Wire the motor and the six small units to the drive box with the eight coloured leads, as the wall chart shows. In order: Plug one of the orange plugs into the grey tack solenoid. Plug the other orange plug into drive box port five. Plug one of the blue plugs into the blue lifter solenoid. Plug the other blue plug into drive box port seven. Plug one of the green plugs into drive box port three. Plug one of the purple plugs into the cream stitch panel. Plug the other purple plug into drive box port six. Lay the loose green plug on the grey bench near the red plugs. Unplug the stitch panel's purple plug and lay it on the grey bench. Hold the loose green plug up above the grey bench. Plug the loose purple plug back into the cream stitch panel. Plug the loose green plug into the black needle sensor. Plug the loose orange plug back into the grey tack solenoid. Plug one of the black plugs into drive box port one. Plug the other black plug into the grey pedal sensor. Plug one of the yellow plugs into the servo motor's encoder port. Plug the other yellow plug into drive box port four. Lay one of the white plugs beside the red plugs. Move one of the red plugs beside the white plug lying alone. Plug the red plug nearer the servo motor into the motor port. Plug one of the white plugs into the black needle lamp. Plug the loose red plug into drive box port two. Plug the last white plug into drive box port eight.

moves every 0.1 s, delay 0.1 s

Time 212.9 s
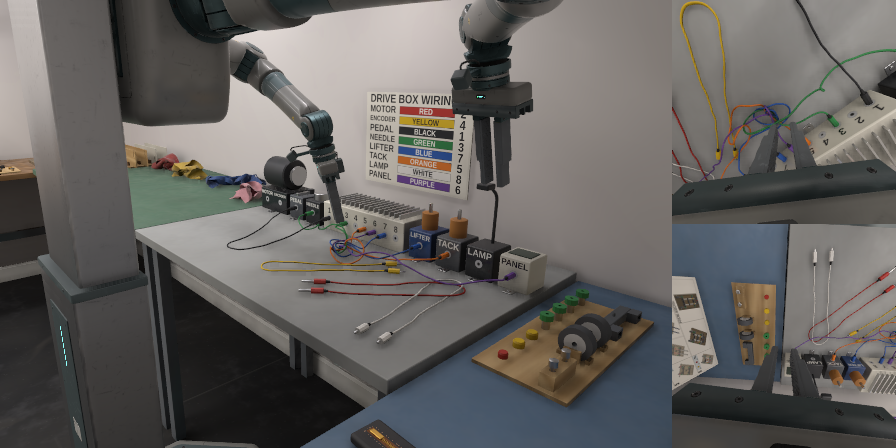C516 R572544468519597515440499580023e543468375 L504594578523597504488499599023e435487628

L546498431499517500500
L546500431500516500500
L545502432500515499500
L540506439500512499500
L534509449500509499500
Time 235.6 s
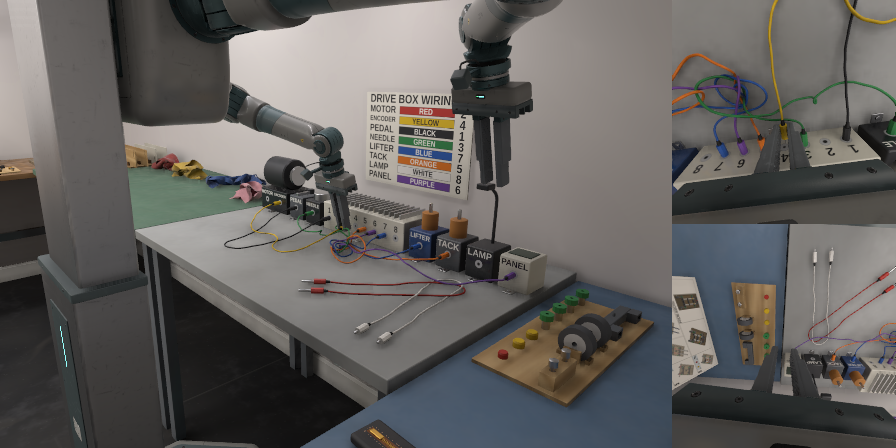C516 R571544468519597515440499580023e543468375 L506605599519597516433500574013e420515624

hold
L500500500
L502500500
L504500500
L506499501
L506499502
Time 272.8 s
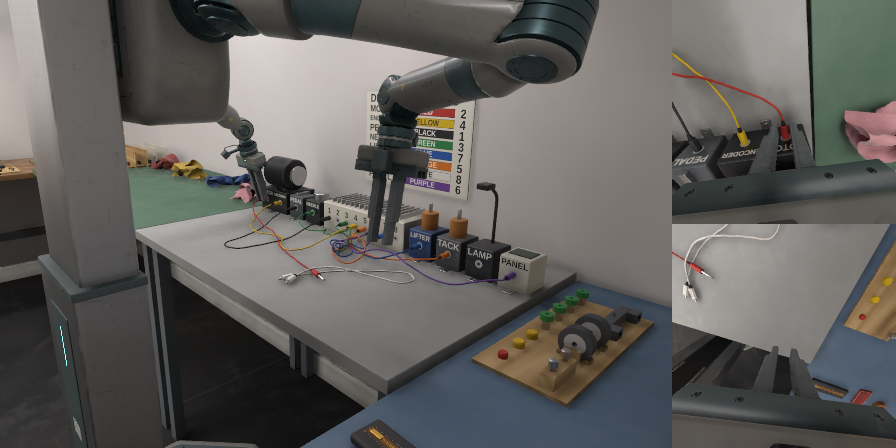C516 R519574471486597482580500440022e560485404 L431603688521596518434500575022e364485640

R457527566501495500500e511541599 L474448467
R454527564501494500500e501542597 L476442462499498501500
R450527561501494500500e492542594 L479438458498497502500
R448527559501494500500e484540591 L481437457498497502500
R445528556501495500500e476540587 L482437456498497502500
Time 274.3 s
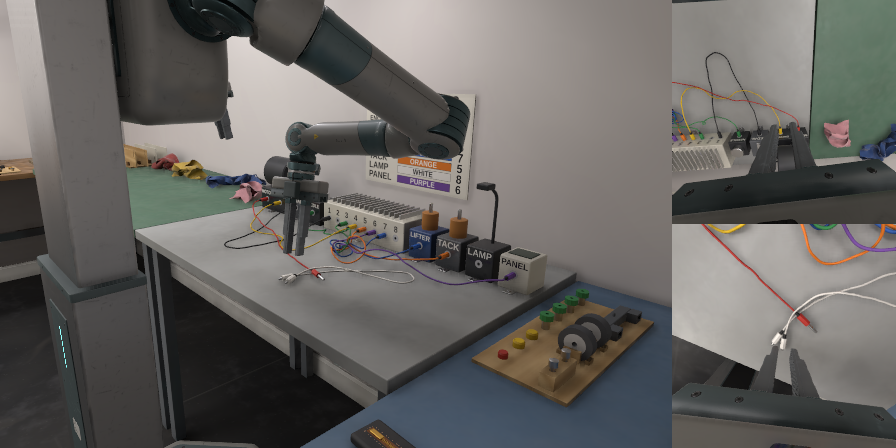C516 R475598522490597480589500454022e548521484 L411544649516597517427500568022e317469620

L499498498
hold
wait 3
R501500497 L501498497
L501498496
R501500497
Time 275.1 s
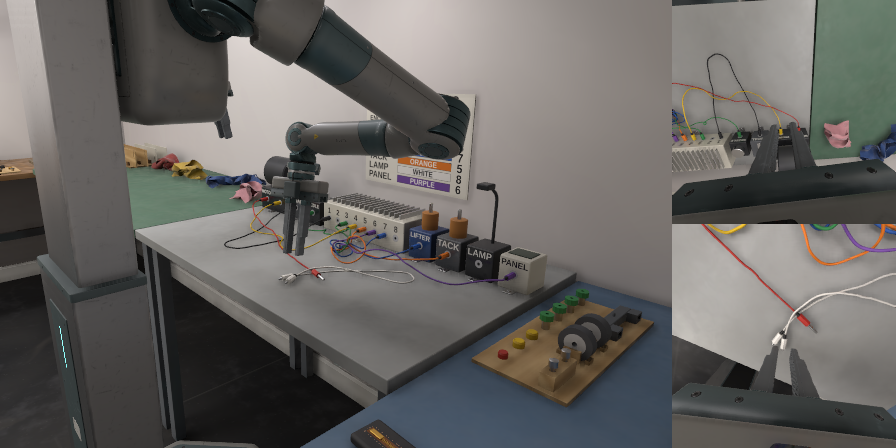C516 R475598522490597480589500453022e548521484 L411544648516597517427500568022e317469620

hold
R500499498
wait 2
R497505494501500499500
R494511489502500499500
R491517484503500499500
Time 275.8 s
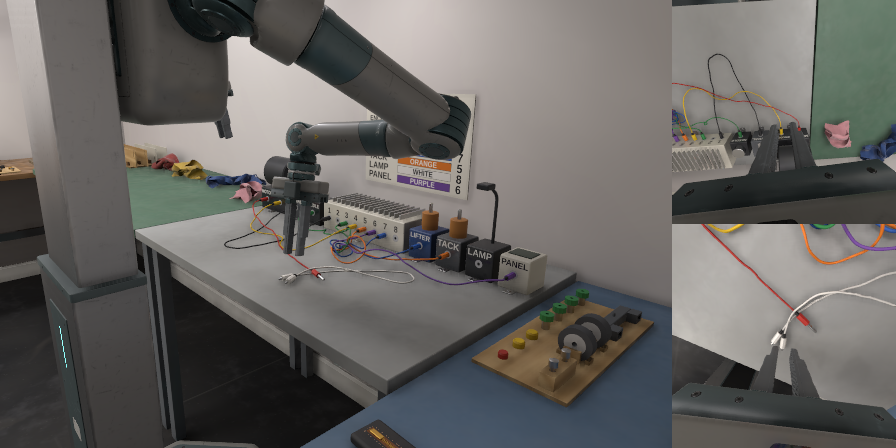C516 R474599521490598481589500453022e548522483 L411544648516597517427500568022e317469620

R489521482503500499500
R491525483503500498500
R492527486503500498500
R495525491503500498500
R497520495503500499500
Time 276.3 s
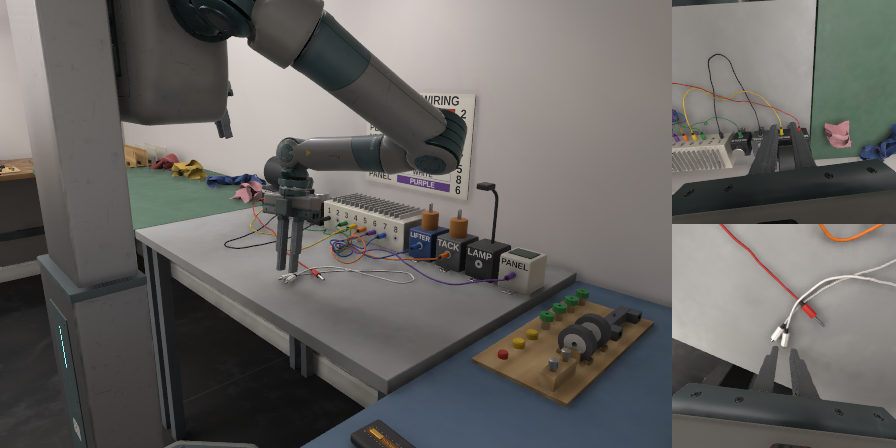C516 R471607515492598484589500454022e546528479 L411544648516597517427500568022e317469620

R499513498
R500509499
R501505501
R503502504
R504500506
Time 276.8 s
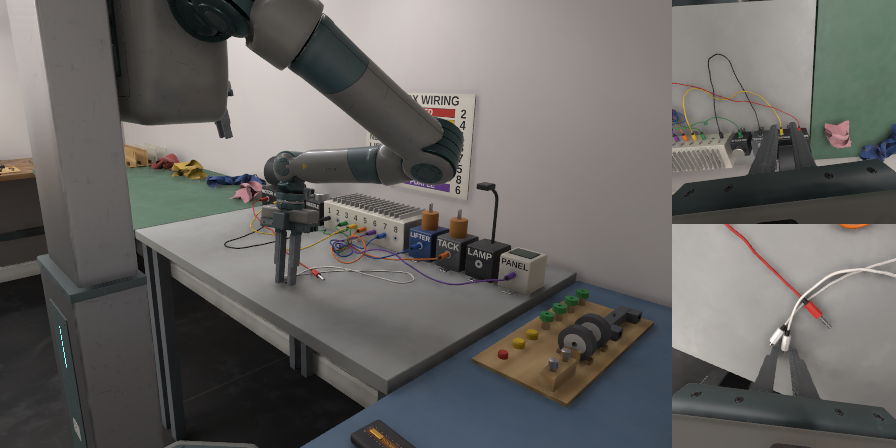C516 R470613514493599486589500453022e544531476 L411544648516597517427500568022e317469620

R505500508e501494508
R505500509
R505499510
R504499508
R504499506
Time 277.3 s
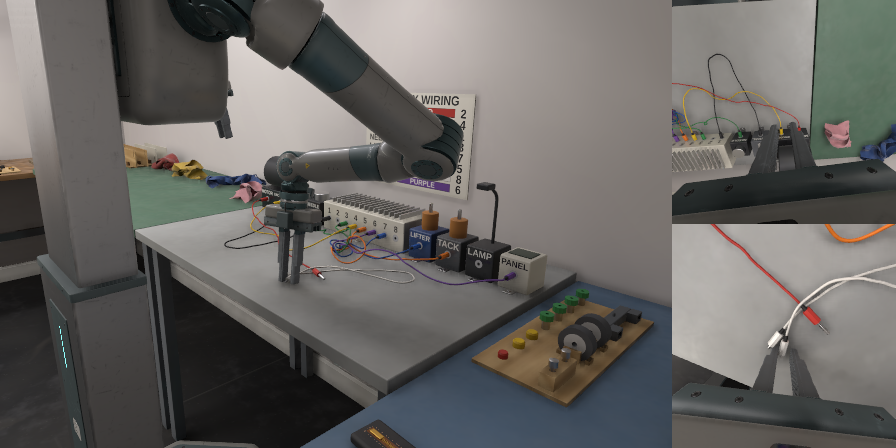C516 R472614518493599487589500454022e544529478 L411544648516597517427500568022e317468621

hold
hold
hold
R500499499500500500478
hold
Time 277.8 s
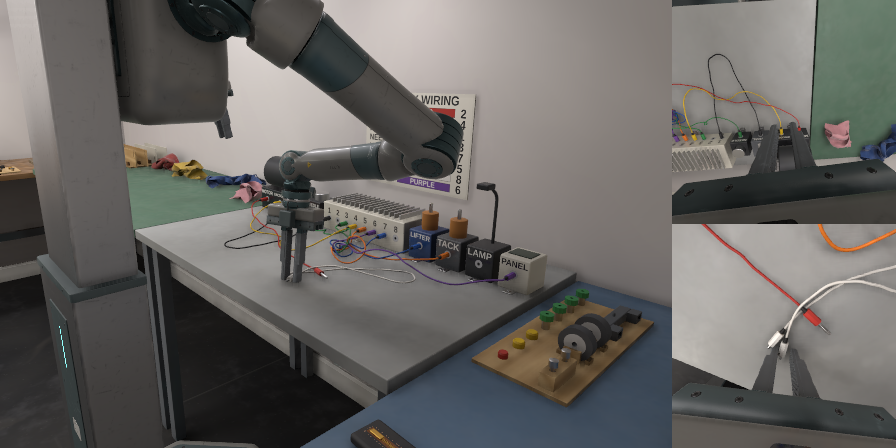C516 R473614520493599487589500454022e544529479 L411544648516597517427500568022e317468621

hold
hold
hold
hold
hold
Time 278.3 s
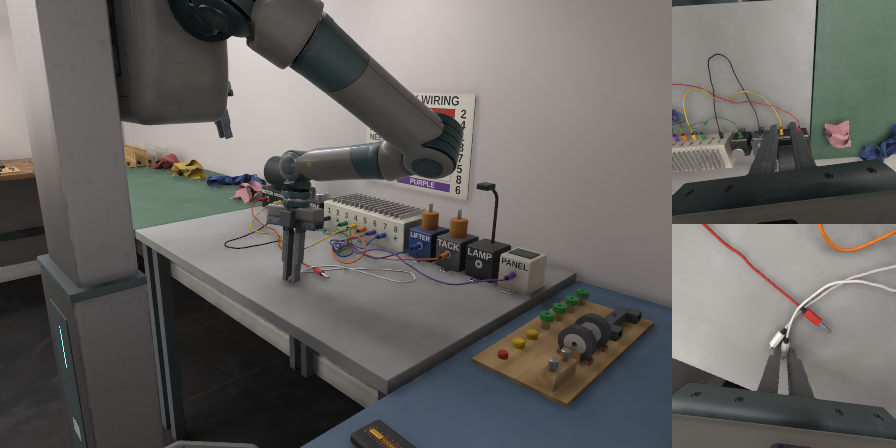C516 R473613520493599486589500454013e544529479 L411544648516597517427500568022e317468620

hold
R502498497
R506497495499500501500
R511497492498500501500
R514498490497500501500
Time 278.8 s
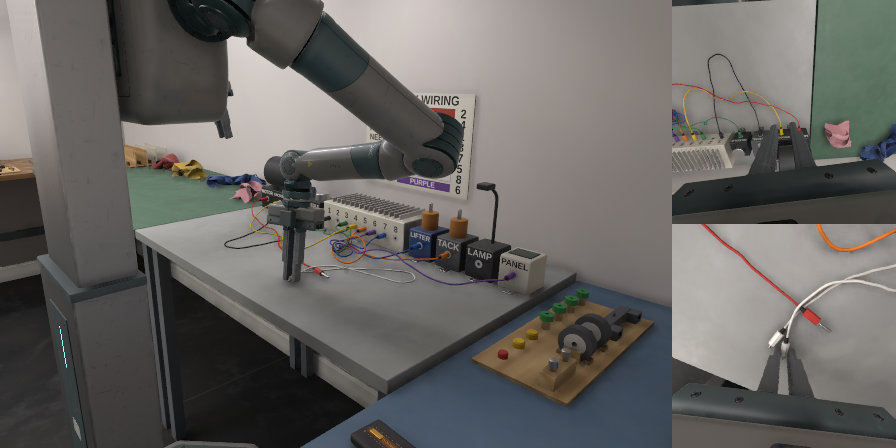C516 R474613519492599486589500454013e545528479 L411544648516597517427500568022e317468620

R512500491497500501500
R508502493497500501510
R504502496497500502506
L500499499
R503500502498500501500
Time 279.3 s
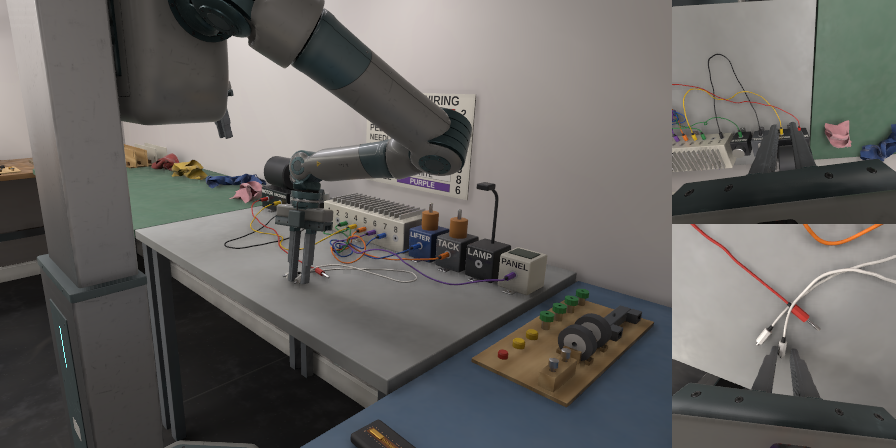C516 R478613517491598482589500454019e547526476 L411544648516597517427500568022e317468620

R503500504
R504501507
R504501507
hold
R502500502
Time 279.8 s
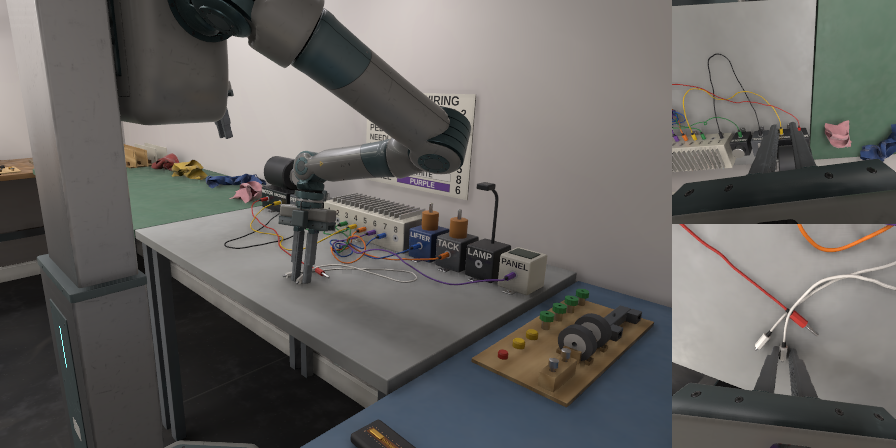C516 R479614519490597480589500454019e547526477 L411544648516597517427500568022e317468621

hold
hold
hold
R500499499501500500481
hold
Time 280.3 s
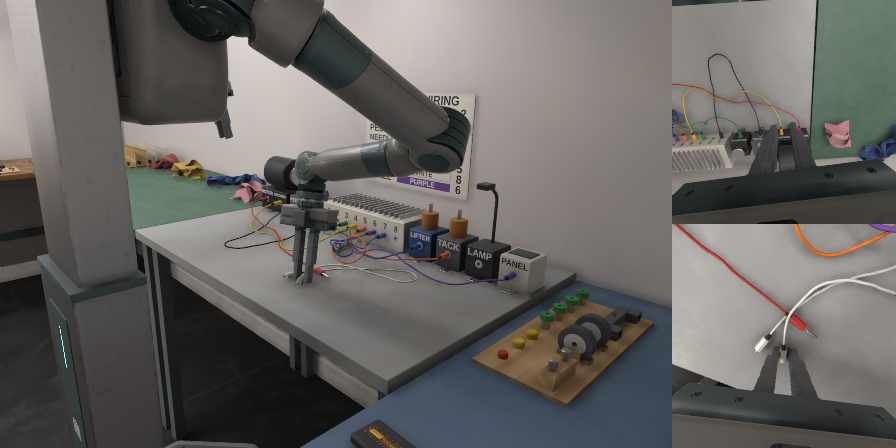C516 R480614520490597480589500454019e547526478 L411544648516597517427500568022e317468621

hold
R500499498500500500500
hold
hold
R500500499
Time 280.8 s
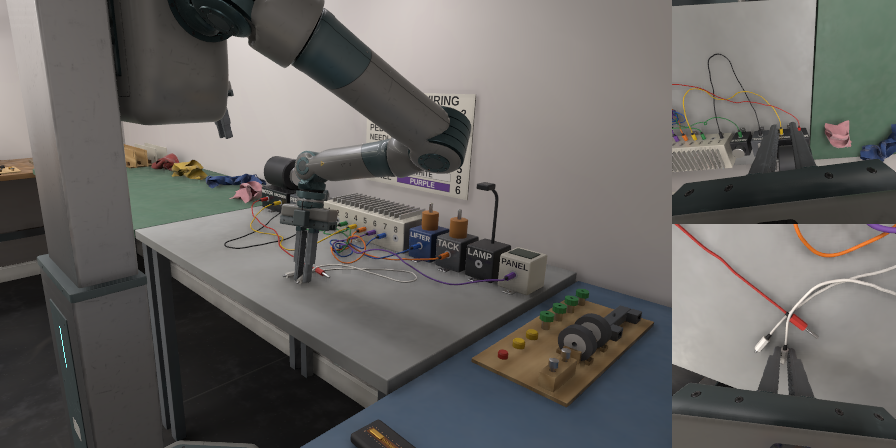C516 R480614520490598481589500454013e547526477 L411544648516597517427500568022e317468621

R501495499499500500500
R503484499498500501500
R509470498497498502500
R518457497495492502500
R532454496494480502500
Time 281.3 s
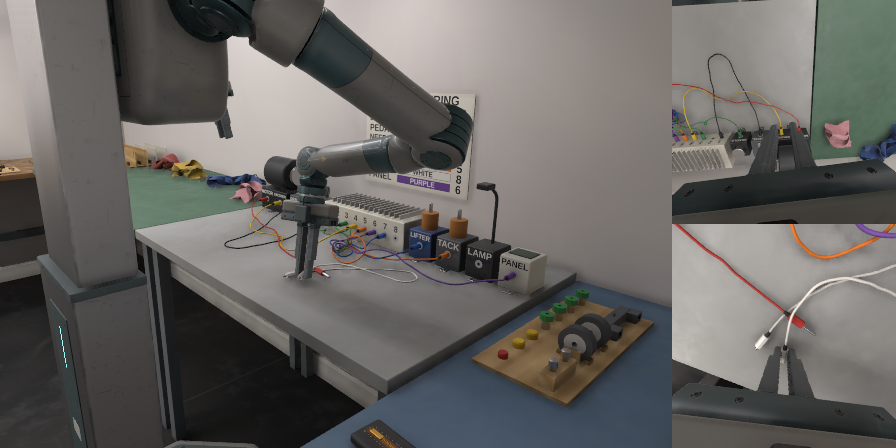C516 R481610520489597479589500454013e549524478 L411544648516597517427500568022e317468621

R549462495494462502500e520453514
R563475493493448501500e518452515
R572485493493439500500e515454514
R575491493494435499500e514458508
R576493493496434498500e515460498
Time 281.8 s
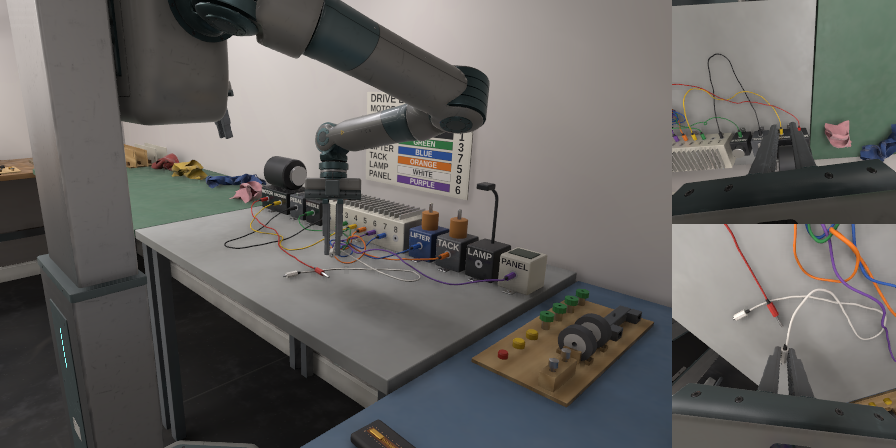C516 R501596518502595468600500505013e556506482 L411544648516597517427500568022e317468621

R576494493498433498500e517460487
R575494493499433499500e519460475
R575494493500433499500e521456464
R575494493500433500500
R574494494500433500500
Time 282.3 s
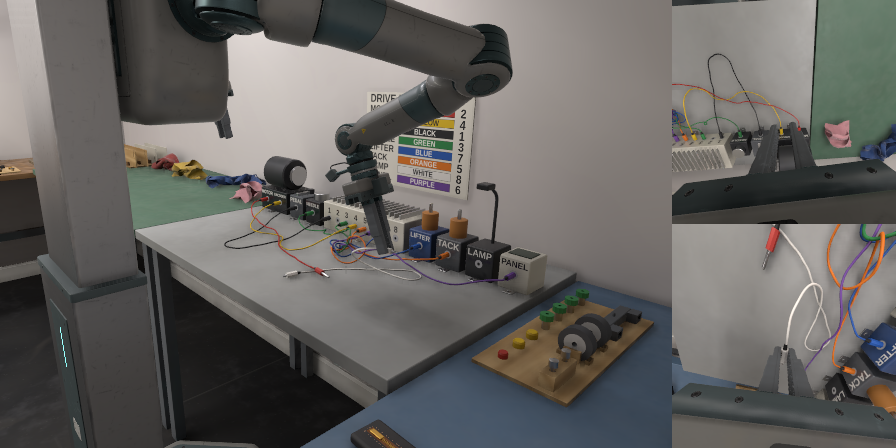C516 R532594516530594481554500584013e564489476 L411544648516597517427500569022e317469620

R573495494499433500500e515456440
R573497494500434499500e511456439
R574503496500436499500e506462449
R568512499500444499500e503475462
R553524505500461499500e500503481
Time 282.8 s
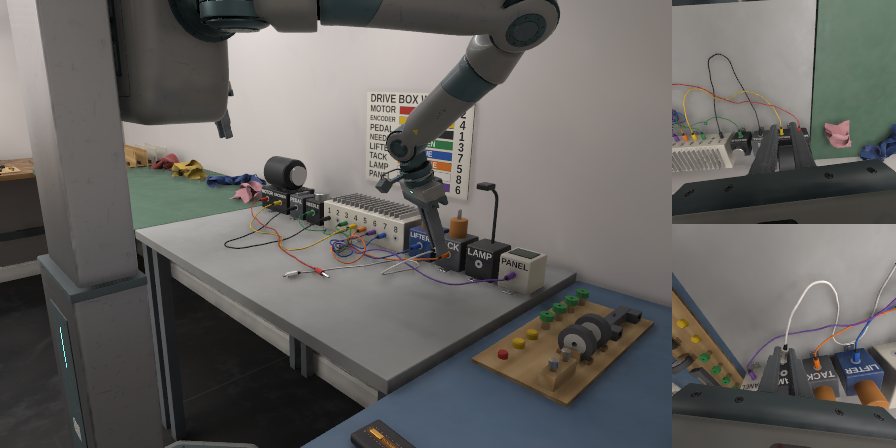C516 R562594514532594513464500593013e570471452 L411544648516597517427500568022e317469620

R537532509501478500500e499524492 L500499499e502499501
R521531509e498534497
R511524507e498530496
R504512503500499499500e498521497
Re499510499
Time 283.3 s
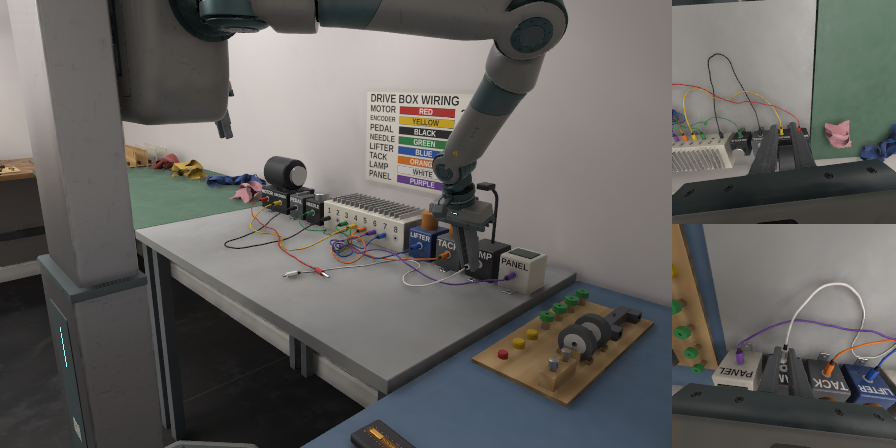C516 R578605518526594523433500575013e570477447 L411544648516597517427500568022e317468620

hold
hold
hold
hold
hold
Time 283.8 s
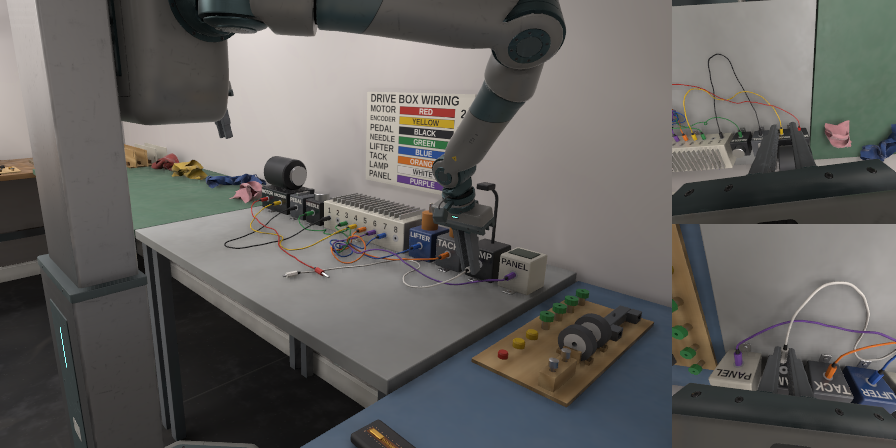C516 R579606518527594523433500574013e569479446 L411544648516597517427500568022e317468620

R499499500
hold
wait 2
R500500500
R500500501
R501500503e500503501
